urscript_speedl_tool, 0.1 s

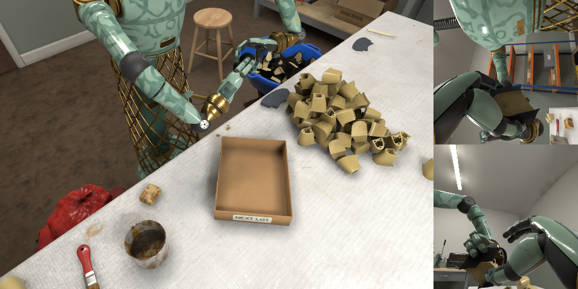R 71 484 693, 38 16 91, 55 -83 -9, 60, tips 13 3 104, 17 76 105, 4 76 105. L 80 495 732, -50 48 -72, 81 57 -18, 38, tips 13 -9 104, 18 -60 105, 3 -58 105. Camera 716, 0 76 65, 100 0 0

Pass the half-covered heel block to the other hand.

speedl(in_tool([-0.005, -0.003, 0.087, -0.17, -0.04, 0.00]), a=5) # right
rq_move(94) # right
set_thumb([0.000, 0.013, 0.000]) # right
set_index([0.000, -0.020, 0.000]) # right
set_middle([0.000, -0.019, 0.000]) # right
speedl(in_tool([0.000, 0.000, 0.000, 0.00, 0.00, 0.00]), a=5) # left
rq_move(182) # left
set_thumb([0.000, 0.000, 0.000]) # left
set_index([0.000, 0.000, 0.000]) # left
set_middle([0.000, 0.000, 0.000]) # left
